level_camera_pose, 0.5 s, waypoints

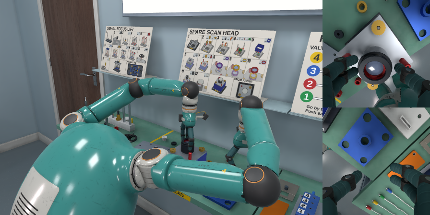R 296 497 745, 1 100 0, 100 -1 8, 48, tips 0 -33 145, 12 32 147, -12 32 146. L 116 493 923, 0 100 0, 13 0 -99, 62, tips 0 40 146, 12 -39 146, -12 -39 147. Base. Camera 651, 0 34 94, 100 0 0
R574624436501600500600499508048t500500500i500500500m500500500 L529623481500600500513500401062t500500500i500500500m500500500 B500500500

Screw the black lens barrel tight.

L529623481500600500596500470062m500499500
